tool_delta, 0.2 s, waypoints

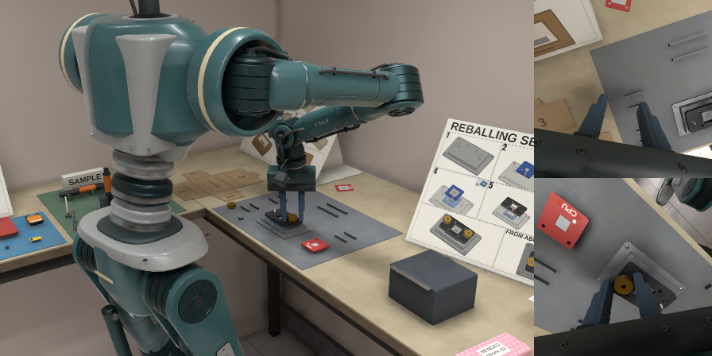R 50 594 1313, 2 100 6, -100 1 9, 29. L 30 523 1543, 19 98 0, 5 -1 -100, 40. Base. Camera 638, -1 35 93, 100 2 0

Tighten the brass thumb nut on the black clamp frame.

R499501501498508500500 L500500500 B500500500
